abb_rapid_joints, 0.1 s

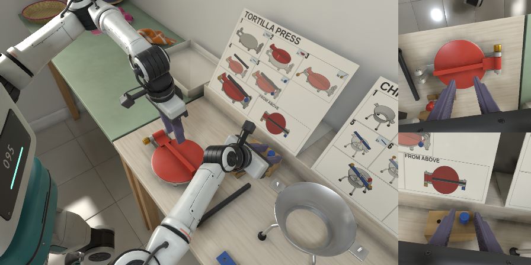R joints 74 1 -78 53 -140 42 38, 745 84 73, 73 36 -58, 44 -90 0, 43. L joints 112 36 -103 104 -81 87 -88, 472 162 138, 14 7 -99, -44 90 0, 41. Torso joints 326. Base. Camera 432 -379 742, 13 66 -74, 98 -20 0
T_ROB_R: MoveAbsJ [74.4,1.4,-78.2,53.5,-139.9,41.5,38.3], vmax, fine, tool0;
T_ROB_R: g_MoveTo 42.7;
T_ROB_L: MoveAbsJ [112.4,36.2,-102.8,104.1,-81.4,86.9,-88.2], vmax, fine, tool0;
T_ROB_L: g_MoveTo 40.8;
Set_torso [326.1];
Set_base [0.0,0.0,0.0];

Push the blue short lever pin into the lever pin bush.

T_ROB_R: MoveAbsJ [74.4,0.1,-78.2,50.9,-139.4,40.3,37.3], vmax, fine, tool0;
Set_base [0.2,0.2,0.0];
